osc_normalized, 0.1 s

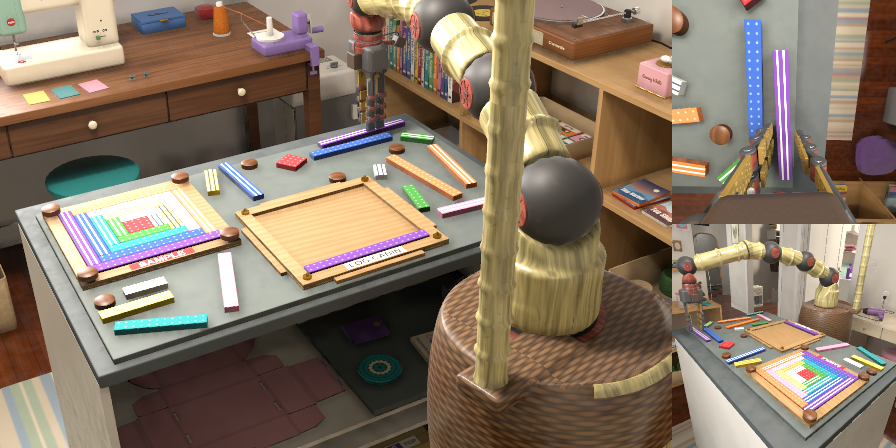R 799 -324 54, 0 0 -100, 99 -15 0, 35. Base. Camera -697 990 920, 68 -54 -50, -64 -77 -3

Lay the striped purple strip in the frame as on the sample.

[-0.002, 0.004, -0.021, 0.000, 0.000, 0.000, 0.47, 0.000, 0.000, 0.000]
